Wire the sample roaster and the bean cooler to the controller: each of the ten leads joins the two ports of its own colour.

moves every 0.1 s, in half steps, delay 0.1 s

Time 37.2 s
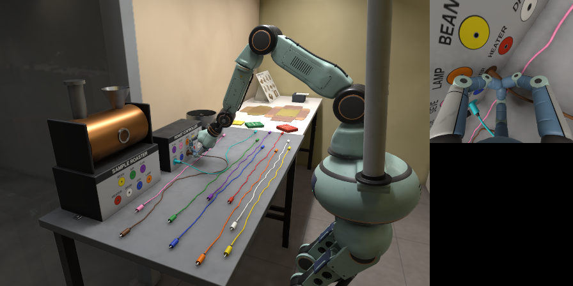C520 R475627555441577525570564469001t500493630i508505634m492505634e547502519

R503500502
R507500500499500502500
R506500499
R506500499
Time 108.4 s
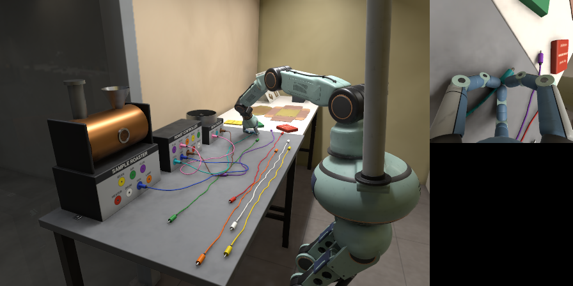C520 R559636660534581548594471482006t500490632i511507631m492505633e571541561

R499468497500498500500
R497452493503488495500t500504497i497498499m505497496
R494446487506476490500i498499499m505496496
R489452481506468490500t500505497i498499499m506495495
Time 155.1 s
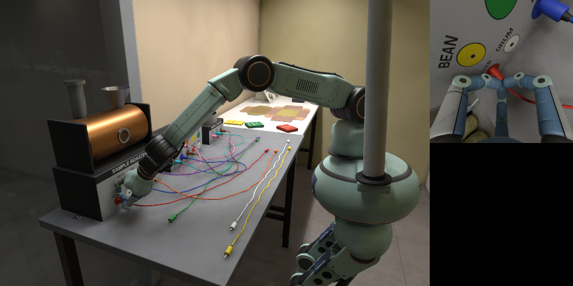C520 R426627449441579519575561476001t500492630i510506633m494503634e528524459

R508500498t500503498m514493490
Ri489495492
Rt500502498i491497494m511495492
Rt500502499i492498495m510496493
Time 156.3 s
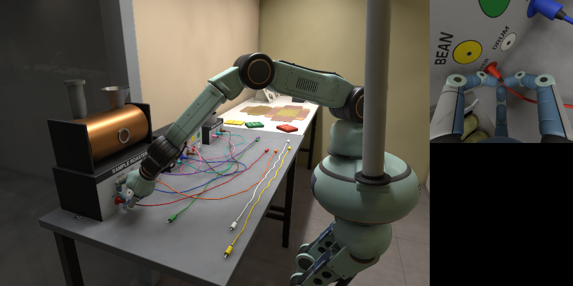C520 R427627449441579519575562476017t500483632i514508632m487508632e529523459

hold
hold
hold
R503496499i499500500
R517482496
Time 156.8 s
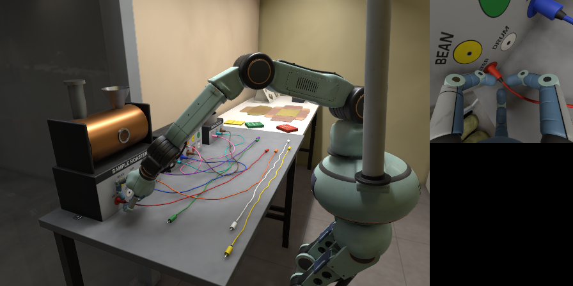C520 R427627449441579519575562476021t500482633i516509633m484509632e529523459

R530464493501500498500
R549444501503502492500
R566438516503502485500
R580444535505500482500
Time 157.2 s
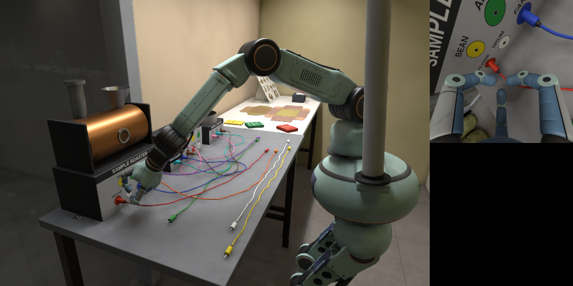C520 R437616450445581520578558476020t500482633i515509633m484509632e535509460

R584458551506500480500
R583470563506502480500
R584480573506502480500
R583486575506500480500
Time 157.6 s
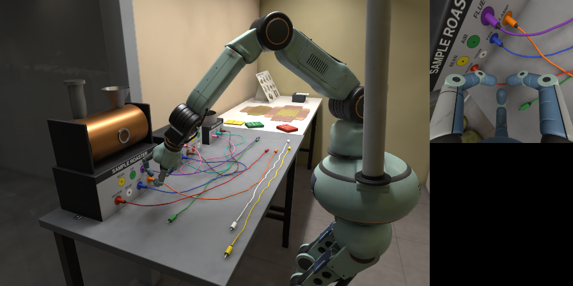C520 R455609463457587524585548478020t500482633i515509633m484509632e543494467

R580490575506500480500
R581494578506502480500
R580498580506502480500
R578500581506502480500
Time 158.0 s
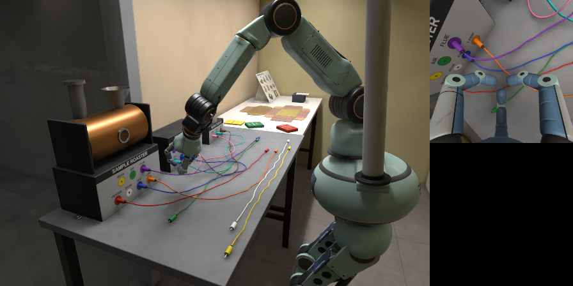C520 R472608479469591527591537480020t500482633i515509633m484509632e550486475

R578500581506500480500
R577502580506500480500
R574502581506502480500
R574504581506502480500
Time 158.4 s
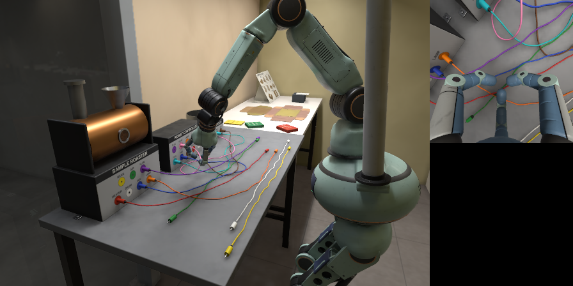C520 R489608497482593531595525480020t500482633i515509633m484509632e555481483

R575506579505500482500
R574506581506500483500
R574506581507502481500
R574508581506502480500
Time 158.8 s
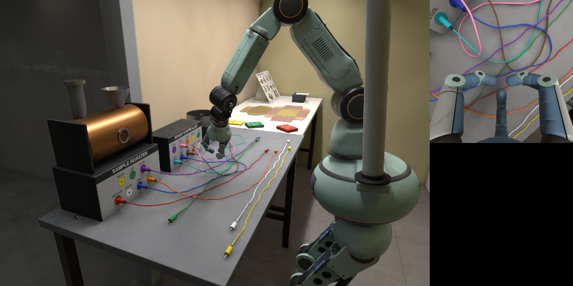C520 R506609515495594535597513481020t500482633i515509633m484509632e559478490

R572508580506500480500
R572508580507500481500
R572510580506502483500
R572512580505502482500
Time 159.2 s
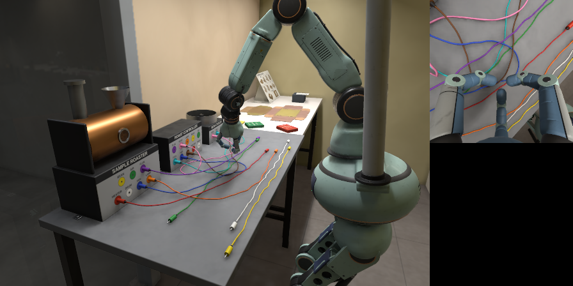C520 R520611530506592538598502481020t500482633i515509633m484509632e561478495

R572512580506500480500
R572514580507500481500
R571514579506500483500
R571516581507500481500
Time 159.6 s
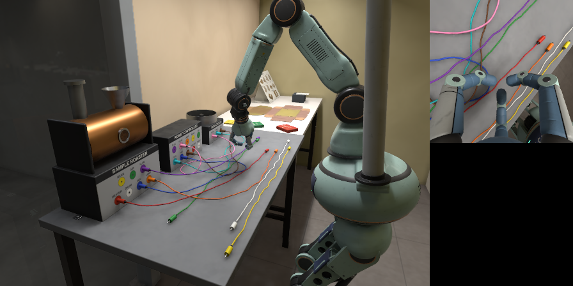C520 R538614550520589541597487480020t500482633i515509633m484509632e562480506

R571518581507500481500
R571524579506500483500
R565526573506500483500
R550526559505500484500
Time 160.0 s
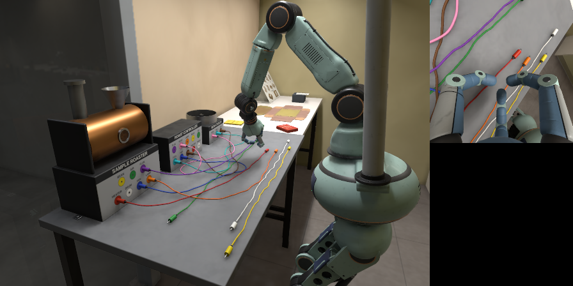C520 R553618567531584545595475480020t500482633i515509633m484509632e561486517

R533526541505500489500
R518518521
R508508510501500498500
R502502504
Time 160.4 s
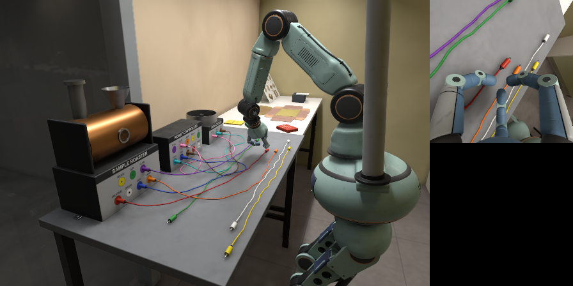C520 R559622574536581546593471479020t500482633i515509633m484509632e560490522

hold
hold
R514522519
R529544536501502498500
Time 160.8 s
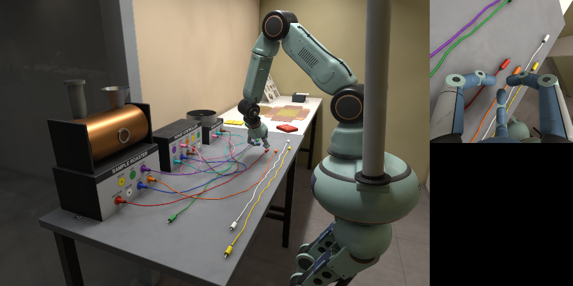C520 R560624575536581546593471479020t500482633i515509633m484509632e560491524

R528552534
R519546522
R510532511
R505522503t500505500i496497500m504497500
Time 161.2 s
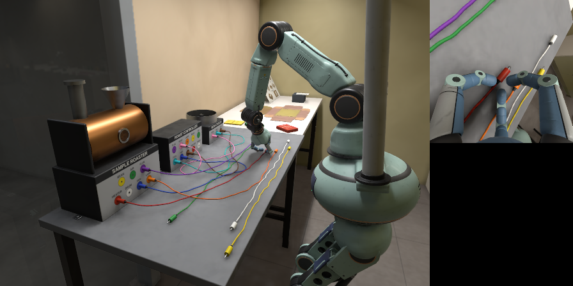C520 R564634581537581546593470478020t500482633i515509633m484509632e558499531

R502514501
Rt500505500i496497500m504497500
R502508501t500504500i499500500m503497500
Rt500499500m504497500
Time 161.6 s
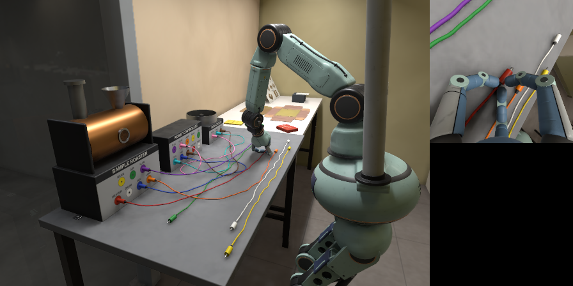C520 R564635581537581546593471478011t500488633i513508633m489507632e557500532

Rt500499500
Ri500499500m504497500
Rt500502499i497498499m502498498
Rt500504498i495497498m503497497
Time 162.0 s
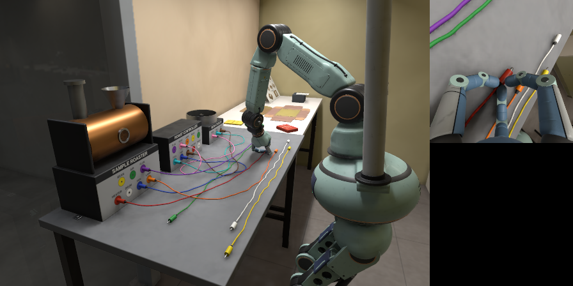C520 R564635581536581547593471478009t500487632i514508632m492506633e558500532

R500504500
R499486502501500503500
R496466502504496505500
R485448505507484504500t500503499i497498499m504497497
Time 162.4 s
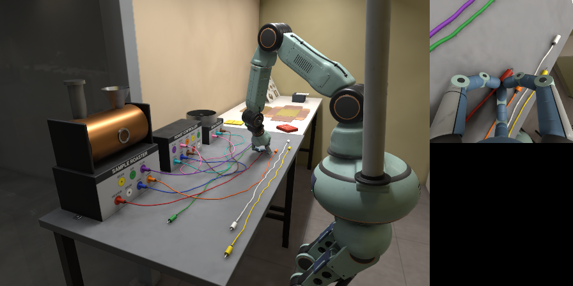C520 R564632581534581548594473479005t500489632i510505630m492505632e559497531

R475444505507472504500t500504498i497498498m505497496
R463448505507466504500t500505498i497498498m506496496
R456454505506464506500i497499499
R452460505506464506500
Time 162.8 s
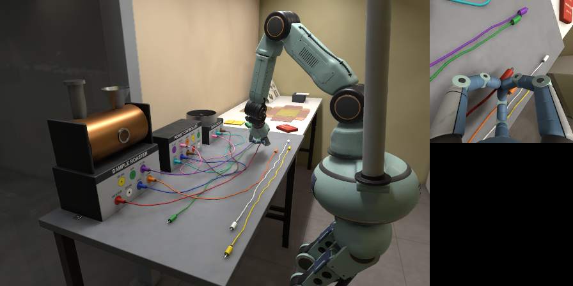C520 R556620583519579558597477500002t500490632i507504629m493506632e564488524

R450468501506464506500i499500500m505496496
R446474496504464505500t500504498i499499500m506495496
R442478494503462502500t500505497i498499499m506495495
R441484488503462502500
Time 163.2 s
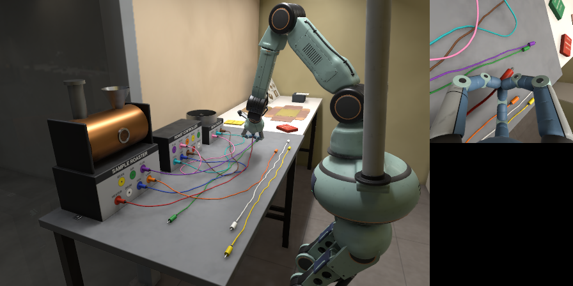C520 R544614582499578563594480526002t500491632i507504629m493506633e566484520

R441488484502462504500
R444490480501462503500m506494495
R442494479500462500500
R441498477500462500500t500505497i497498499m507494495
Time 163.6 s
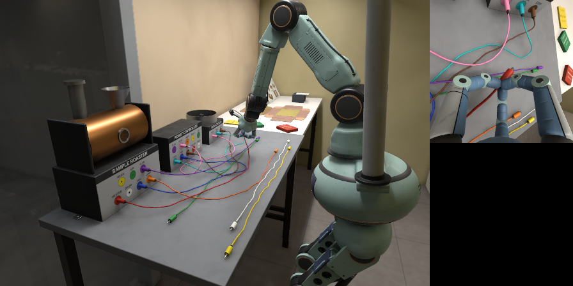C520 R530612578481577561584480551001t500491632i507504629m493506633e566482518

R441500474500462500500i498499499
R443504470498462499500i497499498m507494494
R443508470498462499500t500507496i496498498m509493493
R445512472499462497500t500507495i495497497m509492492
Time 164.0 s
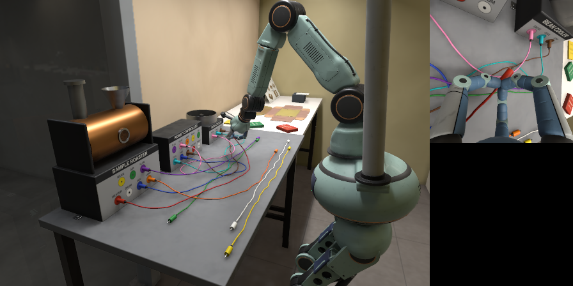C520 R517613572465577553566480572001t500491633i506503630m493506633e564483517

R442514472499462497500
R442518475499462497500t500507495m510492492
R443522478502462497500
R441526481503462495500
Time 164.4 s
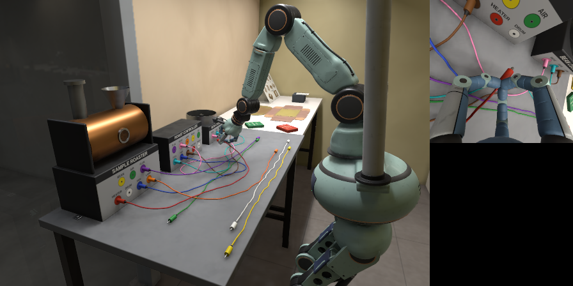C520 R504617565454578542542478588001t500491633i506503630m493506633e560487518

R439530487503464495500
R438534496506464494500
R440536504506466494500
R454528509508472495500
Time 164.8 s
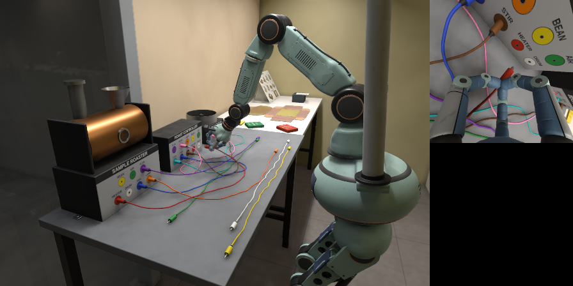C520 R491624564448579532516473595001t500491633i506503630m493506633e554495521

R469520508507480497500
R481510507504488500500t500507496i496498497m508493493
R490502505t500506496i497499498m507494494
R496500502
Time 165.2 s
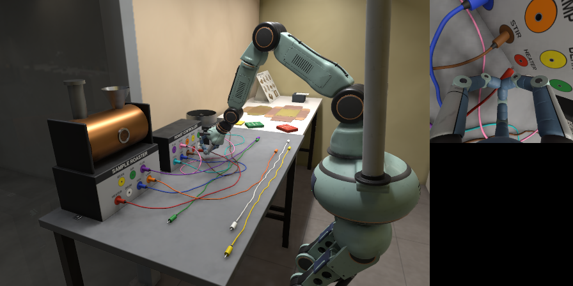C520 R486627565446579529507469595001t500491633i506503630m493506633e551499523

R497500501
hold
hold
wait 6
R487498506502504504500
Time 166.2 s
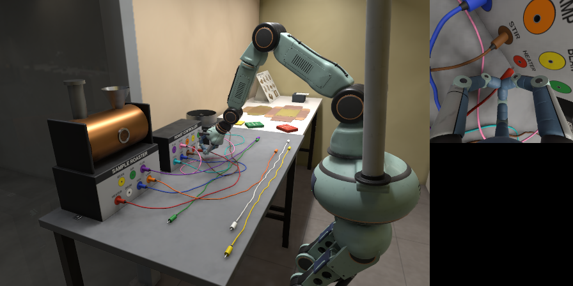C520 R486627565446579529507469595001t500491633i506503630m493506633e551499523

R475496510505506508500
R477498509
R484500506
R484500506
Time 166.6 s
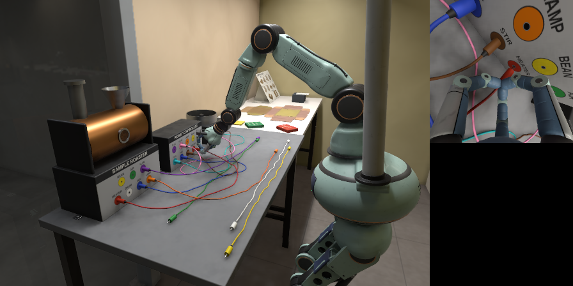C520 R482627567444576532510468594001t500491633i506503630m493506633e550501523

R480500509
R479500510t500507496i496498498m509493493
R476500511i495498497m509492492
R479500510t500508495i495497497m510492492
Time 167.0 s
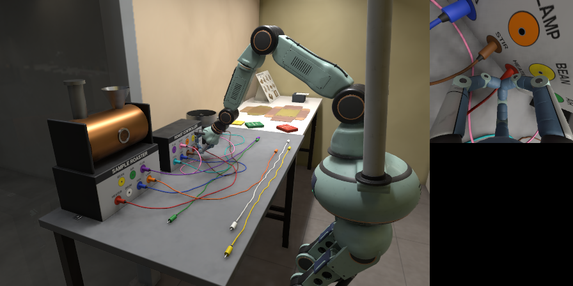C520 R479627568444577532510468594001t500491632i506503629m493506633e549502523

hold
R490498505
R497498501
R503498499
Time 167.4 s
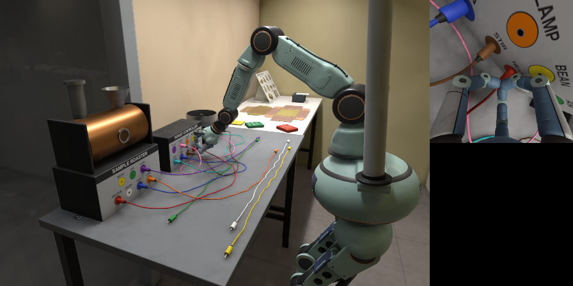C520 R479627568444576532510468594001t500491633i506503629m493506633e549502523

R504498498
R504500498
Rt500506496i497499498m507494494
Rm507493494
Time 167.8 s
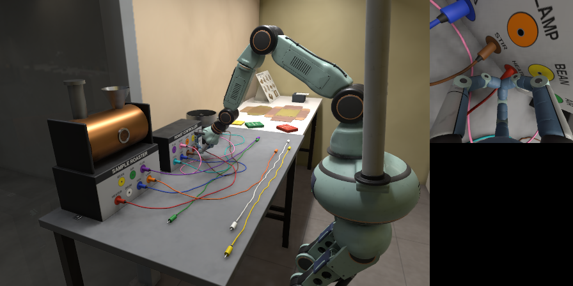C520 R480627568444576532510467594000t500491633i506503630m493506634e549502523

Rt500506496i496498497m508493493
hold
Rt500503497i499500499m504495495
Rt500496499i505503501m497499498
Rt500491500i509505502m491502499
Rt500491500i508505502m490503499
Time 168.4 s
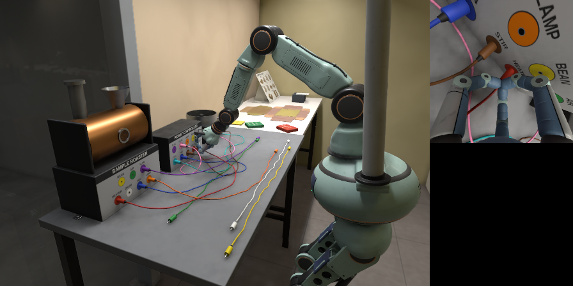C520 R480627568444576532510468594004t500489632i509505631m492506632e549502523

R500498500m493503501
Rt500498500
hold
hold
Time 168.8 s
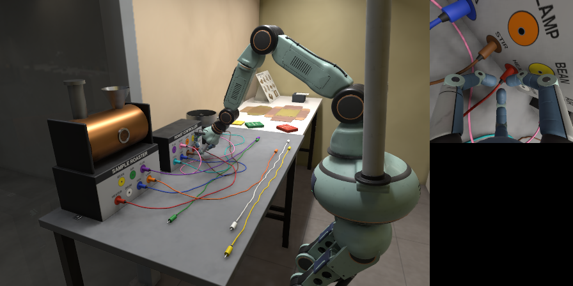C520 R480627568444576532510468594020t500482632i515509632m484509633e549502523

hold
R503498499
R512484493
R523468486499504502500
R539452480495514504500
R553444477491526506500
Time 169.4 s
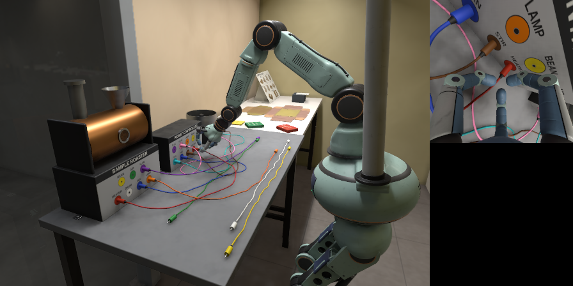C520 R485620565444576534515469594020t500482632i515509632m484509633e553495520

R566444478490534508500
R573452483491536506500
R579464489492536505500
R580476494493536503500
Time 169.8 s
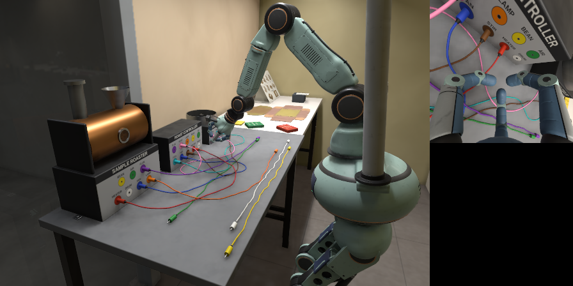C520 R501610562450576542540477589020t500482632i515509632m484509633e562483513

R581486500493538500500
R580494501494538498500
R579498503497538498500
R579502503497538498500
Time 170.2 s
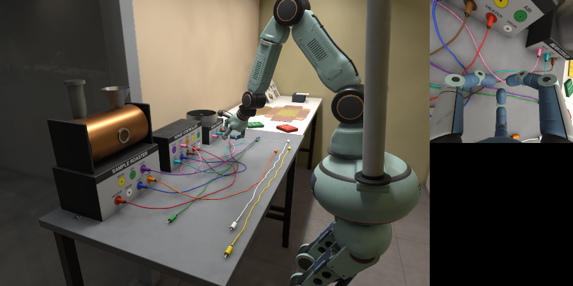C520 R519608562463577551563480575020t500482632i515509632m484509633e568478510

R578504505497538498500
R577506506496538495500
R574510507497538493500
R573512509497538493500
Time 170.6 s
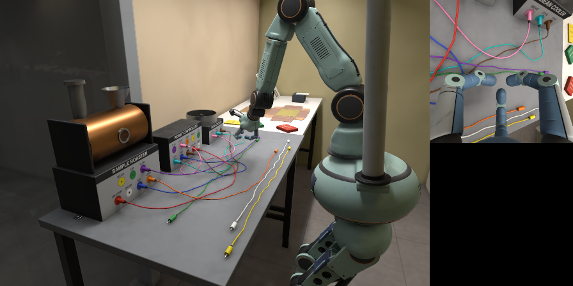C520 R534608564478579557579481558020t500482632i515509632m484509633e570476510

R570514509499538494500
R568514508499538494500
R567516507497538493500
R565518511497538493500
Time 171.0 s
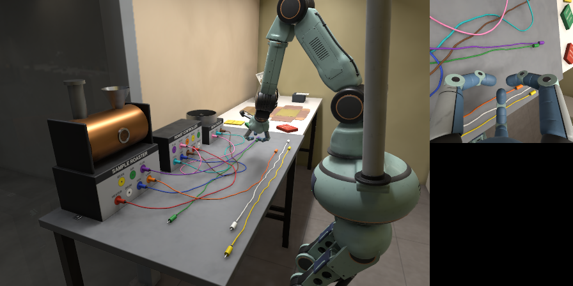C520 R551612566500581559592478531020t500482632i515509632m484509633e570477512

R562522511499538494500
R559524512500536493500
R555526514498536492500
R548528514497536493500
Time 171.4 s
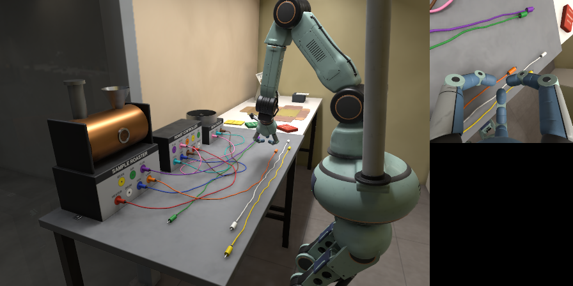C520 R565617568519581555596473505020t500482632i515509632m484509633e568481517

R536526514499530494500
R520522510499520497500
R511516505499512497500
R505508503
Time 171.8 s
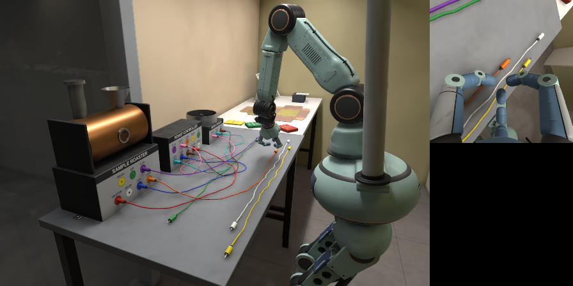C520 R570621570530581550595471490020t500482632i515509632m484509633e566485522

hold
hold
R500500500
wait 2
R511524519
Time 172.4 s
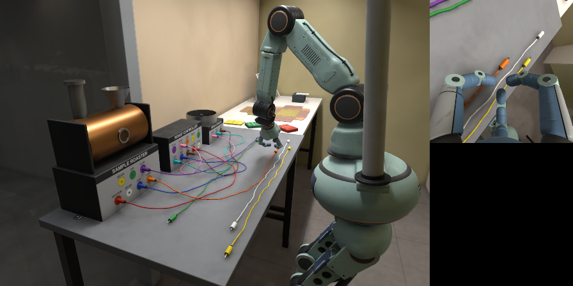C520 R571622571531581550595470489020t500482632i515509632m484509633e565486523

R524546537500502500500
R524552537
R515546524
R507534512
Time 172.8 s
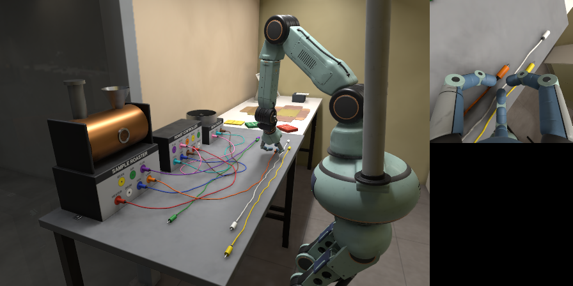C520 R575632577532581549595470488020t500482632i515509632m484509633e563495532

R502522504t500506500i496498500m505497500
R502512501
R501508503t500505500i496498500
R500508504t500504500i498499500m503497500
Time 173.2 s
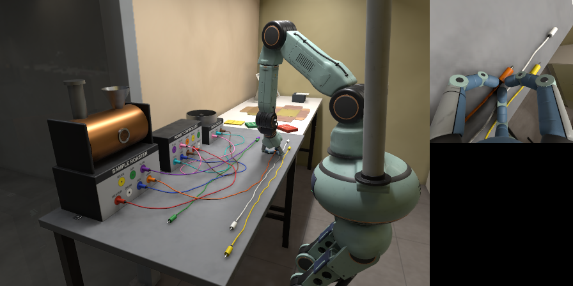C520 R576635578532581549595470488011t500488632i513507632m489508632e562497534

Rt500504500i500500501m503497500
Rt500499500m503496500
R501508503m503496501
Rt500500499i500499500m499498500
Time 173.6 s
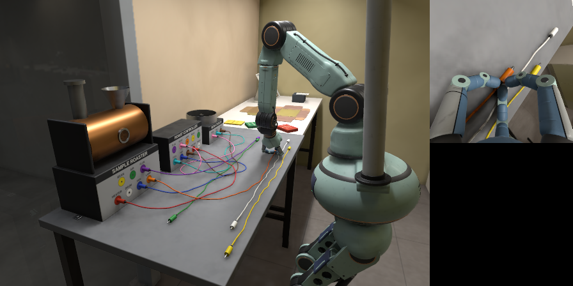C520 R575635578531581550595470488008t500488632i513507632m493506632e562498534

Rt500503499i497498499m501497498
R501504503t500504498i495498498m502497497
R498484503502498504500
R488462507506496506500
